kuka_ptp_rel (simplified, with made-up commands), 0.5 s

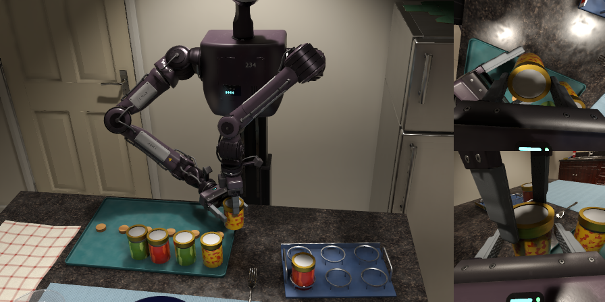R joints 46 47 -119 108 46 -5 -134, 402 -1 104, 63 75 -21, 76 -65 0, 84. L joints 113 1 -131 104 -46 14 -62, 402 -1 140, 0 1 -100, 95 31 0, 69. Torso joints 920. Base. Camera 1720 225 1101, -85 -16 -49, -16 99 -4

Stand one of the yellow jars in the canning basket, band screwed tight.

R: PTP_REL {A1 -1.01, A2 1.12, A3 -0.33, A4 1.08, A5 1.81, A6 -0.29, A7 -1.03}
L: PTP_REL {A1 0.25, A2 10.00, A3 1.61, A4 0.92, A5 -5.32, A6 0.29, A7 -9.14}
L: GRIP(55.9)
SET_torso({t1 -1.0})
